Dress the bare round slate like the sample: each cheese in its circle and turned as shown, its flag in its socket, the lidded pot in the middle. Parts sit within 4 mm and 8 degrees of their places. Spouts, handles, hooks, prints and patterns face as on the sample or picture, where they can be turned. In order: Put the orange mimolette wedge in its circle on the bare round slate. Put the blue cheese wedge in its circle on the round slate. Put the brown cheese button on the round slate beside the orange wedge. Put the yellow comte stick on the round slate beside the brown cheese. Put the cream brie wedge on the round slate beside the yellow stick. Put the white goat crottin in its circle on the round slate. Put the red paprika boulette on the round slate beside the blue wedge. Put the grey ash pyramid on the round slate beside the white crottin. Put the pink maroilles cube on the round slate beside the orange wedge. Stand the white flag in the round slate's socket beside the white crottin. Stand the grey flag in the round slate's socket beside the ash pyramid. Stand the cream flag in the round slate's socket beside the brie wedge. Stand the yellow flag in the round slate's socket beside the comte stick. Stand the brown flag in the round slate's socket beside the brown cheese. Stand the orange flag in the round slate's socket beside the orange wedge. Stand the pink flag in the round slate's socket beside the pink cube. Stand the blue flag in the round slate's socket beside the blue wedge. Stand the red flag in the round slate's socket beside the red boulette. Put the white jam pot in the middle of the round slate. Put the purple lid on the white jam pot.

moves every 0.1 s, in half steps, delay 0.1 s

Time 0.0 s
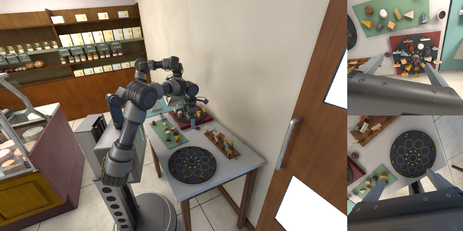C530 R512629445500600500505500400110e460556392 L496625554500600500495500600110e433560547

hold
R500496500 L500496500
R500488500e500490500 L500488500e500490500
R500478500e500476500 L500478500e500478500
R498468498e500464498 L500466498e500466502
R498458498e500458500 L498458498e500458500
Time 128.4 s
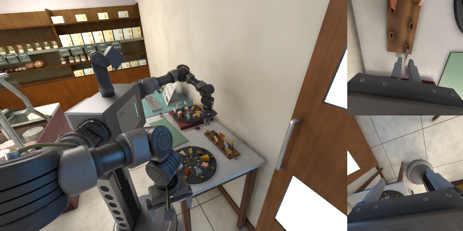C530 R485632318500600500405500470110e440544280 L548679509500600500404500471017e506579542

L498536500
L498532500
L500522500
hold
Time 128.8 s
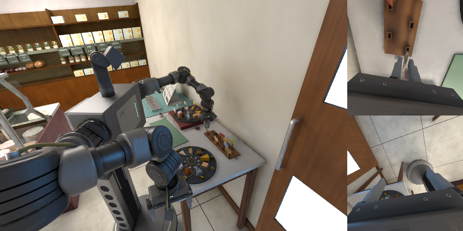C530 R485632318500600500405500470110e440544280 L547685509500600500404500471017e506582541

L500504500
hold
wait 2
L500498500500498500493
hold
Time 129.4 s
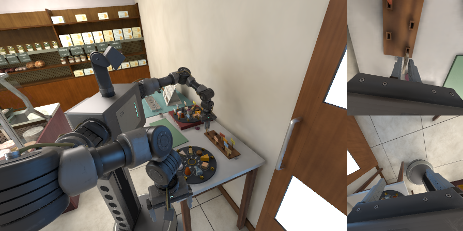C530 R485632318500600500405500470110e440544280 L547686509500600500404500471017e507583541

hold
L498500500500500500497
hold
L500500500500500500497
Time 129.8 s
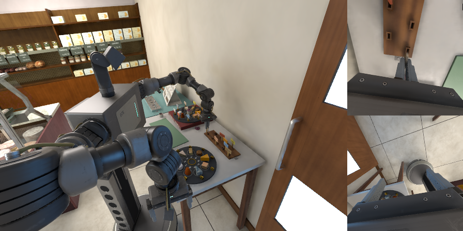C530 R485632318500600500405500470110e440544280 L547686509500600500404500471004e507583541

hold
hold
L500500500500500500504
hold
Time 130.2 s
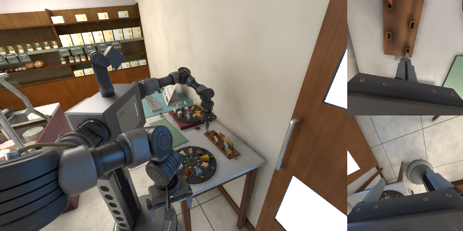C530 R485632318500600500405500470110e440544280 L547686509500600500404500471004e507583541

hold
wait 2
L500484500
L496466498
L475444480500498500500
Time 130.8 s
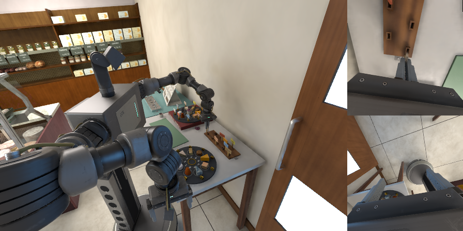C530 R485632318500600500405500470110e440544280 L547684509500600500404500471004e506582541

L449436459500494500500
L422448435500486500500
L405472420500480502500e502482494
L394490411500472502500e516490477
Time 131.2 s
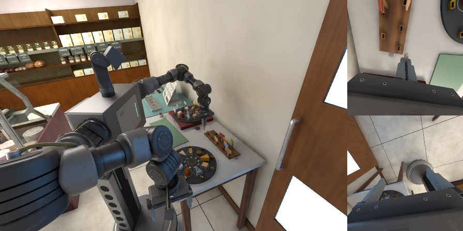C530 R485632319500600500405500470110e440544280 L539674502501600500406501466004e504577544

L392496407500464502500
L390500407498460502500
L392500409498460502500
L390502407500462502500e552504405
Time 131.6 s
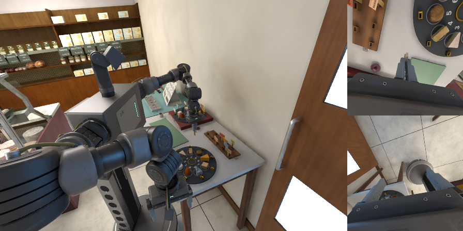C530 R485632318500600500405500470110e440544280 L518673484500600500416501446004e508576537

L392504407500466502500e556502377
L398510413500472500500
L407516422500480500500
L434524443500488502500
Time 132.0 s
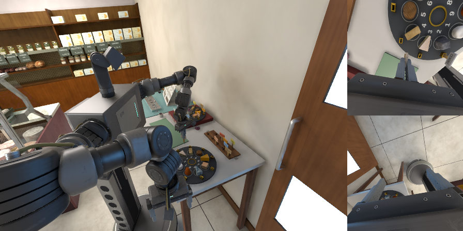C530 R485632318500600500405500470110e440544281 L494674465501600500431501427004e521578508

L462528469
L485526491
L496518500
L500512502
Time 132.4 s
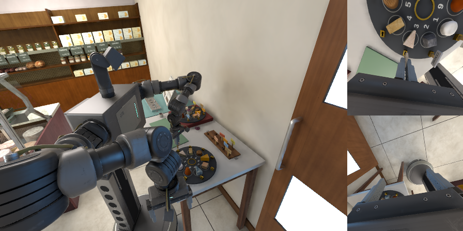C530 R485632318500600500405500470110e440544280 L487679458500600500434500425004e523583500

L500506500
hold
hold
hold
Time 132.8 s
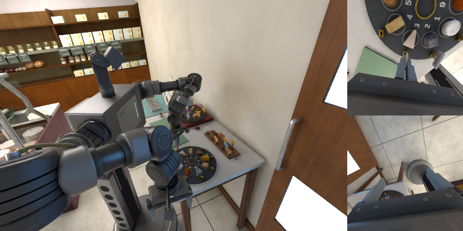C530 R485632318500600500405500470110e440544280 L487680459500600500434500425004e523585500

hold
L502504500
L502508498
L502510498
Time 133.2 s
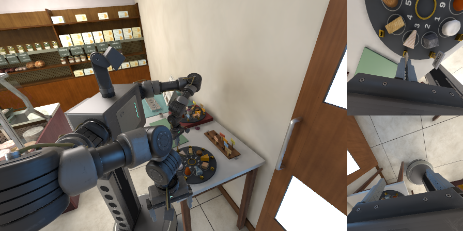C530 R485632318500600500405500470110e440544280 L487681459500600500434500425004e523585500

L500510498
L500512500
L500514500
L500514500
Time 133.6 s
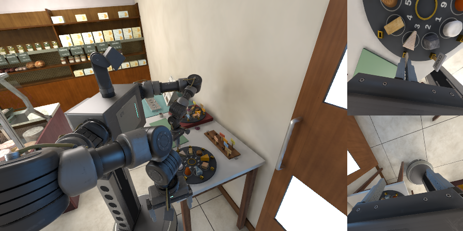C530 R485632318500600500405500470110e440544280 L488683458500600500434500425004e523587500

L500512500
L500512500
L500510500
hold
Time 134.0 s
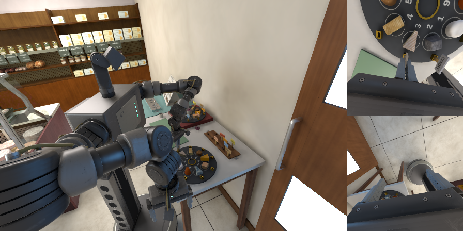C530 R485632318500600500405500470110e440544280 L488685458500600500434500425004e523590500

hold
L500502500500498500513
hold
hold
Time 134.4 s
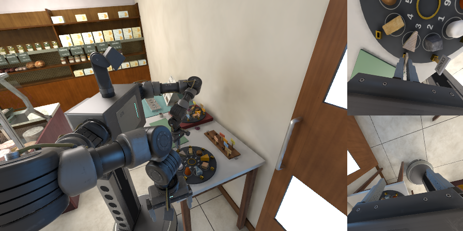C530 R485632318500600500405500470110e440544280 L488686458500600500434500424016e523591500

hold
hold
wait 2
L500482502
L504460500500502500500
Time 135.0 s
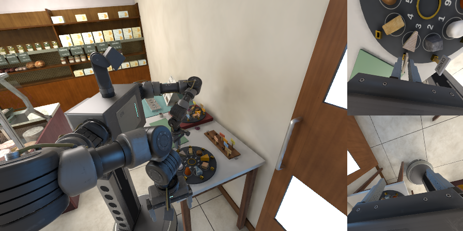C530 R485632318500600500405500470110e440544280 L488686458500600500435500424017e523590500

L528432502500506500500
L560420502500510500500e487410543
L600442505500514500500e482432563
L630474507500518500500e482468559
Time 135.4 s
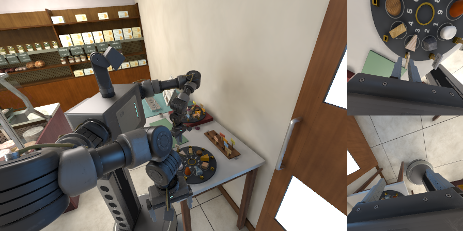C530 R485632318500600500405500470110e440544280 L493675458500600500432500427017e522579504

L648496508500524500500e487494543
L652498506498532500500e493494522
L652500506498536498500e498492500
L650498506500538498500
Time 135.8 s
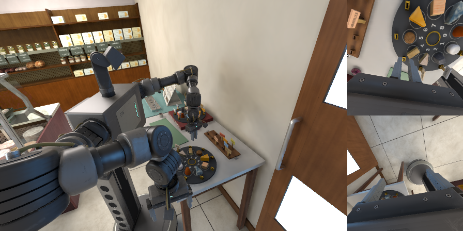C530 R485632319500600500405500470110e440544280 L520671460499600500421499439017e519574513

L648498506500538498500
L650498506500538498500
L648502508500532498500
L644504506500528498500
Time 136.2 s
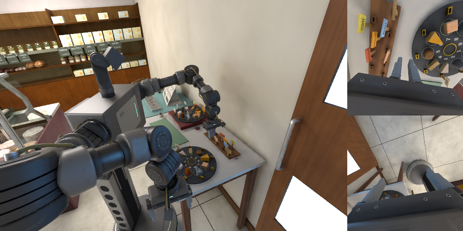C530 R485632318500600500405500470110e440544280 L554671461499600499407499463017e521574503

L626506504500520498500
L606508503502514498500e511530393
L588514502502510498500
L564522498502508496500
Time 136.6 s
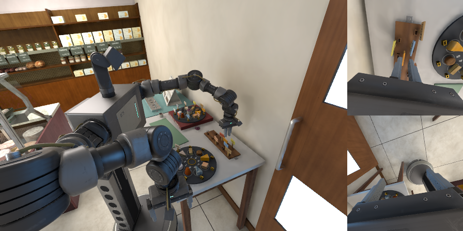C530 R485632318500600500405500470110e440544280 L576672462499600499403499474017e524579488

L534534498
L514532499500502498500
L504522502
L500512500
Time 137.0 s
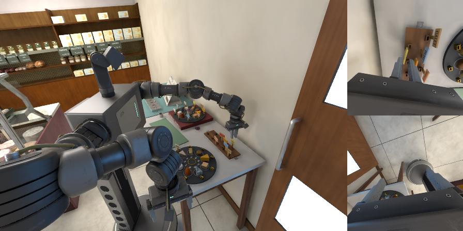C530 R485632318500600500405500470110e440544280 L584677462500600500403500478017e523588475

L498508500
hold
hold
hold
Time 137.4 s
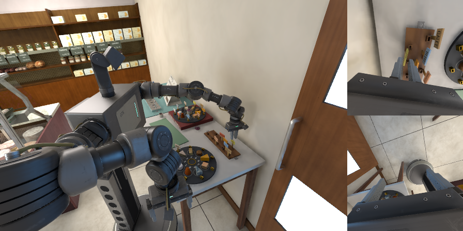C530 R485632318500600500405500470110e440544280 L584678462500600500402500478017e523589475

hold
L498506500
L498514498
L498528498
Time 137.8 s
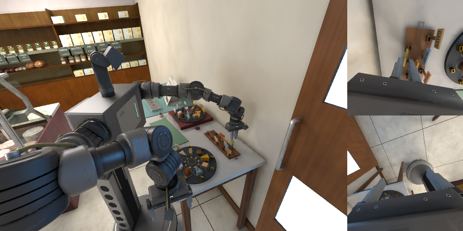C530 R485632318500600500405500470110e440544280 L584679462500600500402500478017e523590475

L500536498
L500534500
L500524500
L500512500
